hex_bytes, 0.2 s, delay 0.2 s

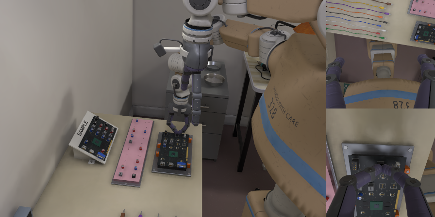R 105 801 1082, 0 100 0, 99 0 -10, 0, tips 0 -5 145, 0 8 146. L 82 378 629, 0 100 0, -11 0 99, 126, tips 0 75 146, 0 -74 147. Base. Camera 848, 3 54 84, 100 -6 0

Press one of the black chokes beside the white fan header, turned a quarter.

8037E8750800800800FFF8007D681880082E82080B80C804800800800000800800800800800800800800800
